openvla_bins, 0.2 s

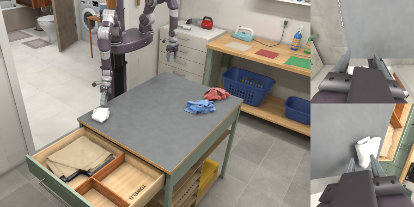R -354 4 1894, -10 99 -11, -5 -11 -99, 48. L 137 -369 2303, -4 85 52, -75 32 -58, 69. Base. Camera 1911, 4 -85 -52

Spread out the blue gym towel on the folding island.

129 114 127 138 132 127 140 128 128 128 128 128 128 187 128 128 128
